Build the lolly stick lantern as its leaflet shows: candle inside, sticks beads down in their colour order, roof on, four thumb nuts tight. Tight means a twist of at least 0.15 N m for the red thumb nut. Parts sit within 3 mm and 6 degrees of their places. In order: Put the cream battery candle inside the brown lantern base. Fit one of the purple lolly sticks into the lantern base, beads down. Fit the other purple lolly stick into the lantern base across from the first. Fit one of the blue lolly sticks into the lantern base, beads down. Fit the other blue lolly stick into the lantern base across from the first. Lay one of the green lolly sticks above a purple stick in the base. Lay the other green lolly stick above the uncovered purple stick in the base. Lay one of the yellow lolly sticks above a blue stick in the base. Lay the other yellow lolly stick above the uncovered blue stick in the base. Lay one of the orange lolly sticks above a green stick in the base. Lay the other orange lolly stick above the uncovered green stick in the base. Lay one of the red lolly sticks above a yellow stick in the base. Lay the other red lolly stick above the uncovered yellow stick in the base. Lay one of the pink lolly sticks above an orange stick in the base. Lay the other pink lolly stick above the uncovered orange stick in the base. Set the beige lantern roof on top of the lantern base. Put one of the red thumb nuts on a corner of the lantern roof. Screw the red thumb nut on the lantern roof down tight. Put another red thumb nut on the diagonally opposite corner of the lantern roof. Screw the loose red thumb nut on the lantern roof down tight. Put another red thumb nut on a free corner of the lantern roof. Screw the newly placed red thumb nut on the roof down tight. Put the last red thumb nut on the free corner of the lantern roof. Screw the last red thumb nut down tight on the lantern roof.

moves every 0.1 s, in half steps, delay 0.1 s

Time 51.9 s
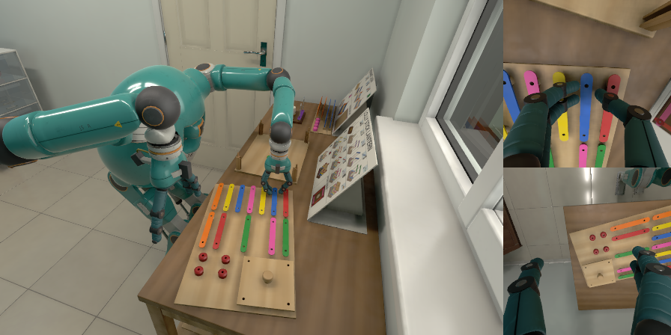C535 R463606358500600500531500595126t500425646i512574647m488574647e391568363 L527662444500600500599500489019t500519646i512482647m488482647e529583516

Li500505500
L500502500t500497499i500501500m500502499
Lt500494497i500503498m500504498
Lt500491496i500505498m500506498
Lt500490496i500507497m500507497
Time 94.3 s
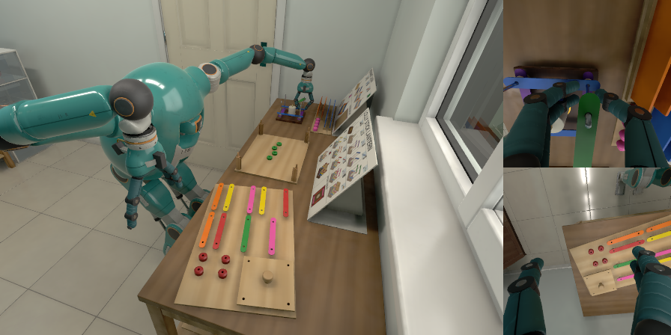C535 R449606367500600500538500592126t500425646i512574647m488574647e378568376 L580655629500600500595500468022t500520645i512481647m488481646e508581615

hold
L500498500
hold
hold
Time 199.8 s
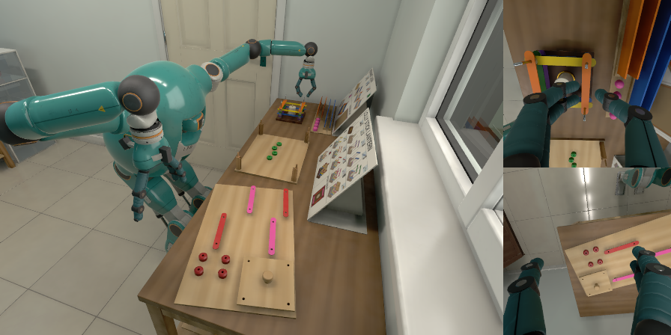C535 R451606372500600500538500593126t500425646i512574647m488574647e380568381 L578633620500600501595500468022t500520645i512481647m488481646e504576623

L477498398498496502500
L477500398498496502500
L477500398
L475500397500498500500
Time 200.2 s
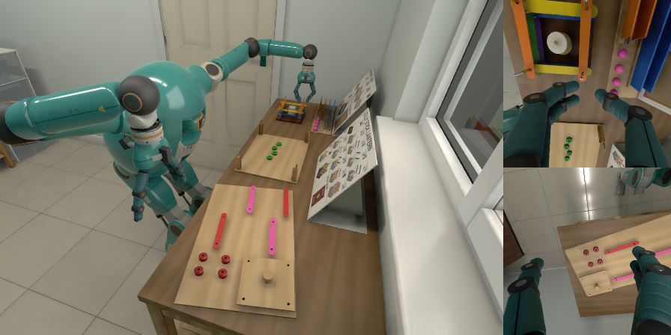C535 R451606372500600500538500593126t500425646i512574647m488574647e380568381 L573633598500600501596500471022t500520645i512481647m488481646e503575624

L475500395500496502500
L477500398498496502500
L477502398498496500500e531514477
L477500398e536512470
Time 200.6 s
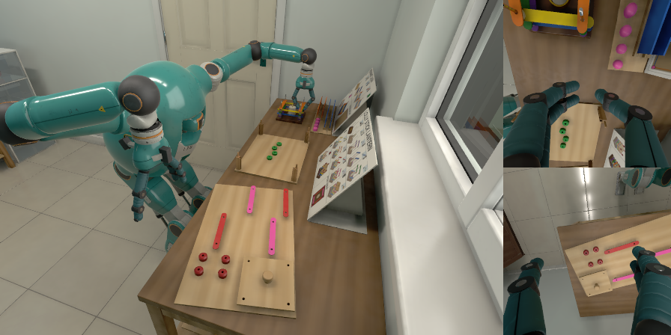C535 R451606372500600500538500593126t500425646i512574647m488574647e380568381 L568632575500600500596500473022t500520645i512481647m488481646e507577621

L477500398500496502500e542514463
L475500395e545520458
L477502398500496500500
L477502398
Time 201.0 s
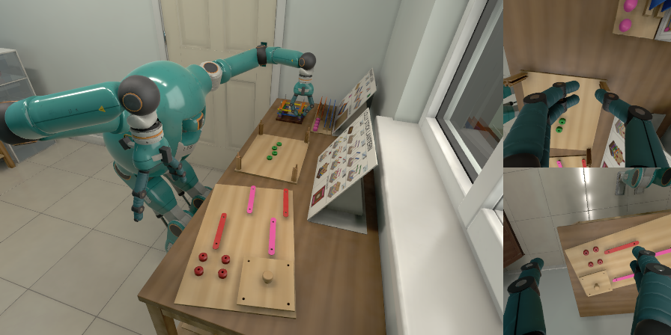C535 R451606372500600500538500593126t500425646i512574647m488574647e380568381 L563632555500600501597500476022t500520645i512481647m488481646e516581613

L475500397498496502500
L477500398
L477500398500496500500
L477500398
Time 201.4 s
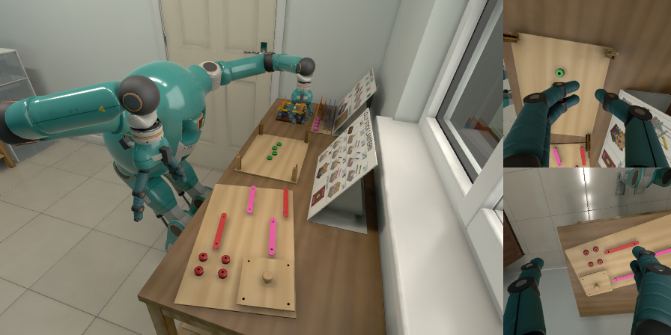C535 R451606372500600500538500593126t500425646i512574647m488574647e380568381 L557633530500600500598500479022t500520645i512481647m488481646e526586599

L477500398500496500500
L475500397e529506412
L475500397500498500500e524502409
L477500398498496500500e518504408
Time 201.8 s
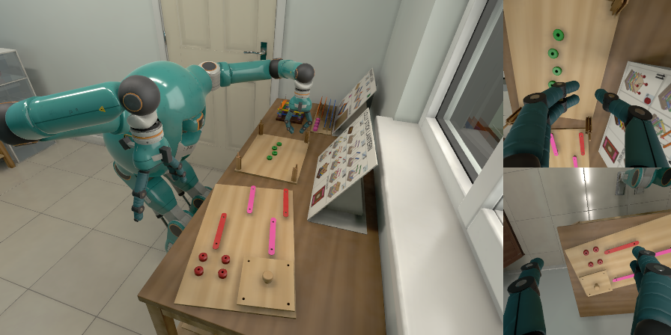C535 R451606372500600500538500593126t500425646i512574647m488574647e380568381 L552633507500600501598500481022t500520645i512481647m488481646e534588580

L477500398498496500500e510500404
L475500397500496500500
L477500398
L477504398498498500500
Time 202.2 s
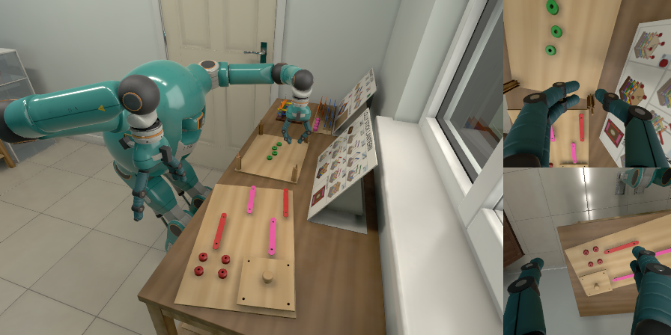C535 R451606372500600500538500593126t500425646i512574647m488574647e379567382 L546633484500600501599500484022t500520645i512481647m488481646e537588559

L477500398498496500500
L476500400
L478504404498496500500
L481526419
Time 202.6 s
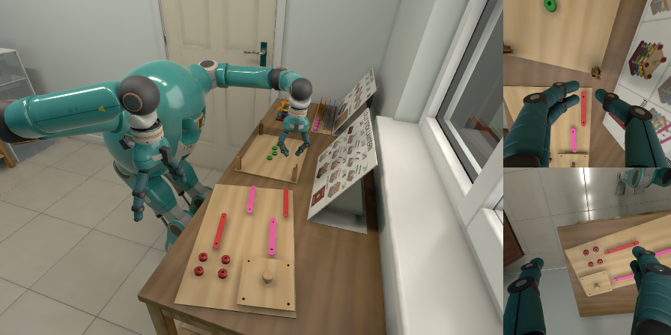C535 R451606372500600500538500593126t500425646i512574647m488574647e379567382 L542633465499600501599501486022t500520645i512481647m488481646e533588537

L485554438500498498500
L488576447
L489584451498498500500
L491568464
